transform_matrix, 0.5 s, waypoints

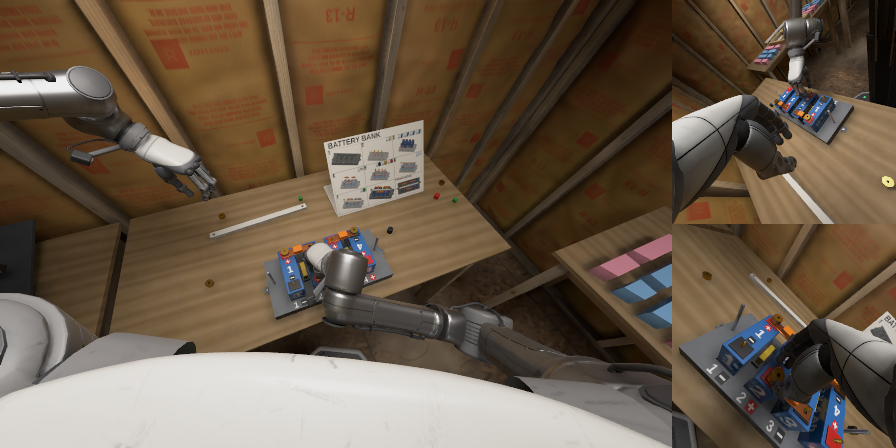R 379 85 139, 0 -1 -100, 77 64 0, 28, tips 15 28 134, 26 73 135, 7 73 135, -11 43 71. L 484 401 333, 0 -1 -100, -3 100 -1, 28, tips 15 -29 134, 26 -73 136, 7 -72 135, -11 -43 71. Base. Head 5 55. Camera 125 10 761, 57 5 -82, 9 -100 0
right matrix: -0.639 0.770 0.002 0.379 0.770 0.639 -0.006 0.085 -0.006 -0.003 -1.000 0.139; gripper: 0.028; thumb: 0.015 0.028 0.134; index: 0.026 0.073 0.135; middle: 0.007 0.073 0.135; ring: -0.011 0.043 0.071
left matrix: -1.000 -0.026 -0.003 0.484 -0.026 1.000 -0.008 0.401 0.003 -0.008 -1.000 0.333; gripper: 0.028; thumb: 0.015 -0.029 0.134; index: 0.026 -0.073 0.136; middle: 0.007 -0.072 0.135; ring: -0.011 -0.043 0.071
base: 0.000 0.000 0.000
head: 0.093 0.961

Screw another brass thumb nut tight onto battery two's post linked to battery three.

right matrix: -0.982 -0.189 0.005 0.381 -0.189 0.982 0.001 0.084 -0.005 0.000 -1.000 0.139; thumb: 0.015 0.029 0.134; index: 0.026 0.072 0.135
left matrix: -1.000 -0.026 -0.003 0.485 -0.026 1.000 -0.008 0.401 0.004 -0.008 -1.000 0.333; middle: 0.007 -0.073 0.135; ring: -0.011 -0.044 0.071
head: 0.095 0.961
